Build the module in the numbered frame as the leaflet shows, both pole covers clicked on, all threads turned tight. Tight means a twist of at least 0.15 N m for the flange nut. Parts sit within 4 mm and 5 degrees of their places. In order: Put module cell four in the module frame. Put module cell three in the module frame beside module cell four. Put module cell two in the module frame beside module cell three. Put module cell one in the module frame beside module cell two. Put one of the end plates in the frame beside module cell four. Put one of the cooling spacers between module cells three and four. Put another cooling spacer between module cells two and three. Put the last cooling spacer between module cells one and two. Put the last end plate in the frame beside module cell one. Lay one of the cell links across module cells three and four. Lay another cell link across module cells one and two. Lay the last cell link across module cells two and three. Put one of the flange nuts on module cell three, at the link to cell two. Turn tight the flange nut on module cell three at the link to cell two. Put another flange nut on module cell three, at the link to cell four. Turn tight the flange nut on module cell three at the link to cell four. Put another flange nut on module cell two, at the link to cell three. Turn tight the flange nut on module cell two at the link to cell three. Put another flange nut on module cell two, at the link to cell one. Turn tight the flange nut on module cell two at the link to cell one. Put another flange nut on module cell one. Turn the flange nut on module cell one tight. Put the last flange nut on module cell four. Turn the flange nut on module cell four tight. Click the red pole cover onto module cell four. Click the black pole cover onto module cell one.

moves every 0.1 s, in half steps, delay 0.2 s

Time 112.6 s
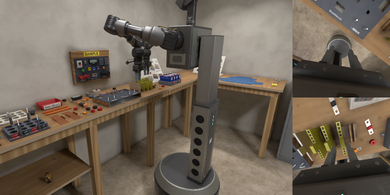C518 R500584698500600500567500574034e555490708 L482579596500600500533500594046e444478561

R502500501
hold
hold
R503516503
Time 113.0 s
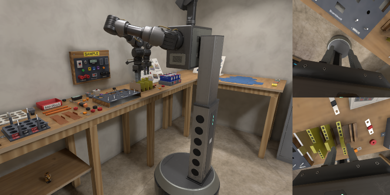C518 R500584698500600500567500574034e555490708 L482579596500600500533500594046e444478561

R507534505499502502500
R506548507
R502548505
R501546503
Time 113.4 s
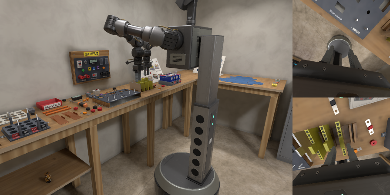C518 R501589699500600500568500574034e555494709 L482579596500600500533500594046e444478561

R500538500
R499522497
hold
hold
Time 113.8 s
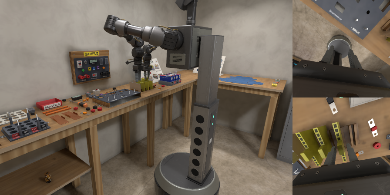C518 R501597699500600500568500574034e554499709 L482579596500600500533500594046e444478561

R502500501500500500466
hold
hold
hold
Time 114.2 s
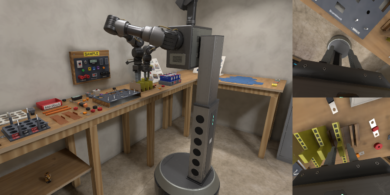C518 R501597699500600500568500574021e554499709 L482579596500600500533500594046e444478561

hold
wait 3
R501474498
R501446498
R500412500
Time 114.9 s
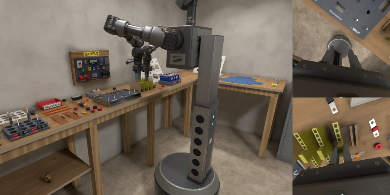C518 R501596699500600500568500574013e555498709 L482579596500600500533500594046e444478561

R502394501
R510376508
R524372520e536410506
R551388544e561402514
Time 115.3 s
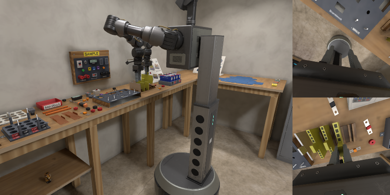C518 R501577699499600500568500574013e558486710 L482579596500600500533500594046e444478561

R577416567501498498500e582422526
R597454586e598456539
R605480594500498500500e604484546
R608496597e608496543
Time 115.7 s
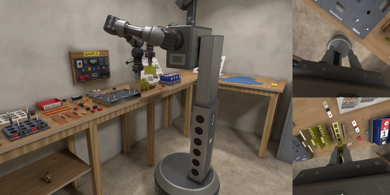C518 R516560713500600500567500574013e572471715 L482579596500600500533500594046e444478561

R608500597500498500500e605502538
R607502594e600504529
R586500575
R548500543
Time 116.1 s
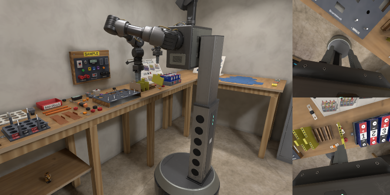C518 R534560729499600500566501575000e593471722 L482579596500600500533500594046e444478561

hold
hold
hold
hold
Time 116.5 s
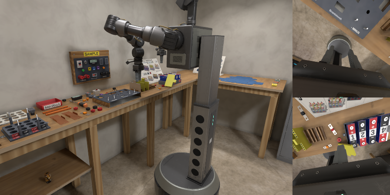C518 R540560734500600500566500575000e598472723 L482579596500600500533500594046e444478561

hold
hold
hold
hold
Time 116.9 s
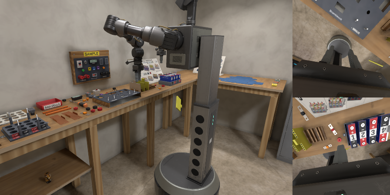C518 R540560734500600500566500575000e598472723 L483579596500600500533500594046e444478561

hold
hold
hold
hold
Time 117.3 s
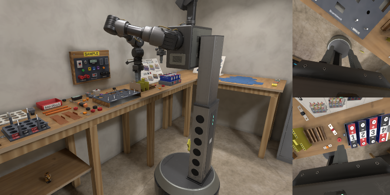C518 R540560734500600500566500575000e598472723 L482579596500600500533500594046e444478561

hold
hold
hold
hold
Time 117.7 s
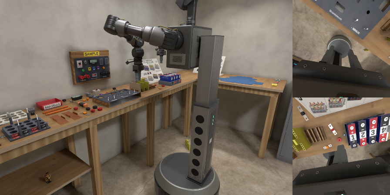C518 R540560734500600500566500575000e598472723 L482579596500600500533500594046e444478561

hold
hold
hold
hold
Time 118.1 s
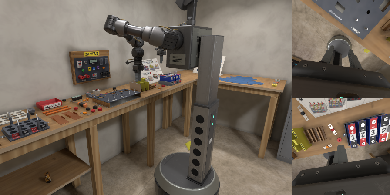C518 R540560734500600500566500575000e598472723 L482579596500600500533500594046e444478561

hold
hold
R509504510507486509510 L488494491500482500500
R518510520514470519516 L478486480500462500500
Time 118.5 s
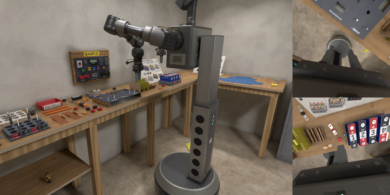C518 R540560734500600500566500575000e598472723 L482579596500600500533500594046e444478561

R528516526519458529500e608534520 L464480471500442500500
R531518530520452536513e631552518 L462476465500432500500
R535520531519448540500e646566511 L457476463500426500500
R534518533517446543510e645568498 L458476466500428500500
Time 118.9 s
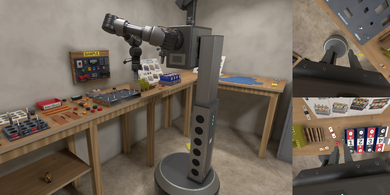C518 R545563740478597509542501591026e615477726 L475575590500600501495499600046e442476551

R531518530513446544500 L456476465498428499500
R532516528508446544509 L456478465498430499500
R532516523504446545500 L461480469500438500500
R532514522501446546506 L469484475499450502500
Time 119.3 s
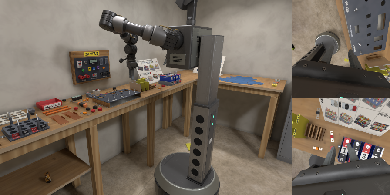C518 R551566745450586503507501600045e641490725 L467570584500600500449500586046e441473538

R529512518499454540500 L482490486500470500500
R526510517496462531500 L493496495
R515506510497478518500 Le504492501
hold
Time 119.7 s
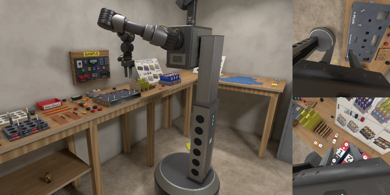C518 R557568748433573487481500598051e653498721 L464569581500600500434500576046e441473531

R499500497
hold
hold
hold
